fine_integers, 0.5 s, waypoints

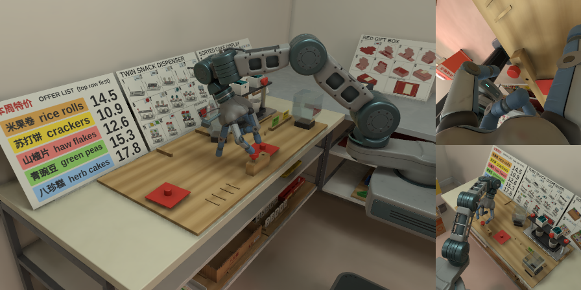R 501 226 115, -55 -15 -82, 27 -96 0, 55, tips 0 -37 157, 126 0 136, 0 37 158, 23 0 99. Base. Camera 10 1082 607, 53 -72 -45, -80 -60 2
50096,22620,11494,28942,3931,-9145,5465,0,-3686,15704,12642,0,13560,0,3679,15797,2343,0,9852,0,0,0

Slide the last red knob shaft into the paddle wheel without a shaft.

50054,22574,8512,28933,3926,-9139,5495,0,-3688,15638,12577,0,13609,0,3634,15793,2334,0,9921,-13,0,0
